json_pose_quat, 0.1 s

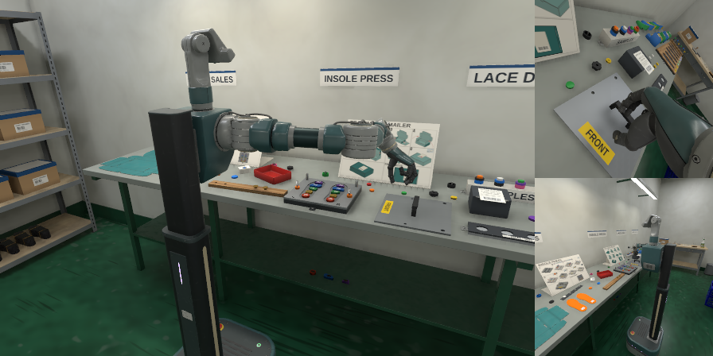R 487 -579 117, -5 3 -100, 33 -94 -5, 36, tips 15 21 124, 24 72 125, 6 72 125, -10 40 66, -21 39 59. Base. Camera -795 -733 603, 81 47 -35, 49 -87 -4
{"arm": {"position": [0.487, -0.579, 0.117], "rotation": [0.020, -0.985, -0.169, 0.023], "gripper": 0.036, "thumb": [0.015, 0.021, 0.124], "index": [0.024, 0.072, 0.125], "middle": [0.006, 0.072, 0.125], "ring": [-0.010, 0.040, 0.066], "little": [-0.021, 0.039, 0.059]}, "base": [0.000, 0.000, 0.000]}

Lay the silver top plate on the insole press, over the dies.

{"arm": {"position": [0.475, -0.615, 0.099], "rotation": [0.021, -0.999, -0.034, 0.024], "middle": [0.007, 0.072, 0.125], "ring": [-0.010, 0.041, 0.066], "little": [-0.021, 0.040, 0.058]}}
